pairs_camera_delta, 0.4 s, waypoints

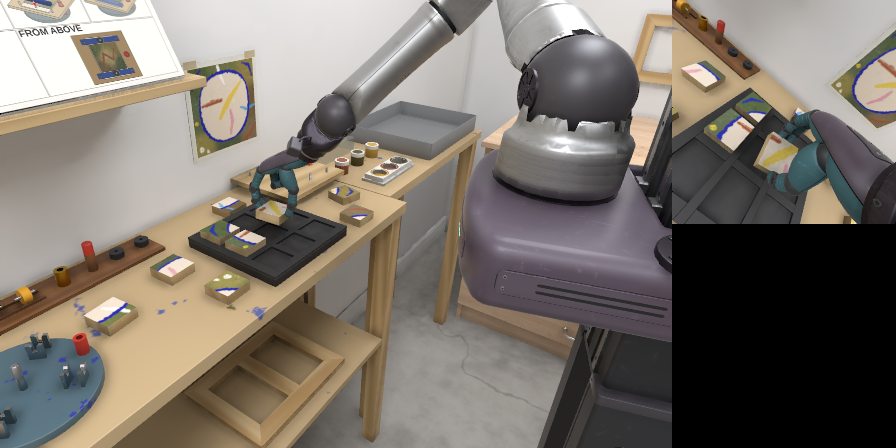R -126 -35 985, -9 89 45, -90 -27 34, 51, tips 15 14 124, 24 79 125, 6 79 125, -10 42 56, -22 42 51. Base. Camera 1385, 2 -87 -49

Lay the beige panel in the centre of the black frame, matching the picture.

position x=-13 y=+8 z=-12 rotation rx=+0.1 ry=+8.1 rz=+5.1 grip=-15 thumb thumb_x=+1 thumb_y=+18 thumb_z=-3 index index_x=-1 index_y=-10 index_z=-1 middle middle_x=+0 middle_y=-9 middle_z=-2 ring ring_x=+0 ring_y=+0 ring_z=+0 little little_x=+1 little_y=-1 little_z=+1 | base forward=+0 left=+0 turn_left=+0.0
